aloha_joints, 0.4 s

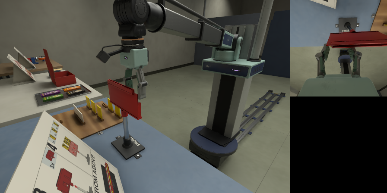R joints -10 98 272 274 0 -98 9, 1032 170 248, 0 -1 -100, 1 -100 1, 56. Torso joints 658. Camera 1286 540 419, -57 -72 -39, -78 63 -3
[-0.173, 1.706, 0.272, 0.274, -0.007, -1.707, 0.161, 0.58, 0.658]

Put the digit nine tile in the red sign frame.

[-0.156, 1.719, 0.258, 0.260, -0.007, -1.721, 0.144, 0.58, 0.658]
